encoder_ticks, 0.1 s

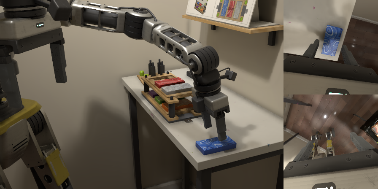R joints 114 56 -93 122 -69 97 -114, 348 -205 295, 0 0 -100, 0 -100 0, 110. L joints 78 18 -93 55 -107 76 -100, 598 164 57, 15 13 -98, 64 -77 0, 66. Torso joints 452. Base. Camera 701 -590 465, -36 86 -37, 93 37 -5
3350,2687,988,3431,1258,3156,755,110,2936,2251,985,2672,835,2909,910,66,452,0,0,2048

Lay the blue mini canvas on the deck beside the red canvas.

3350,2687,988,3431,1258,3156,754,110,2924,2240,982,2651,829,2891,904,66,452,0,0,2048
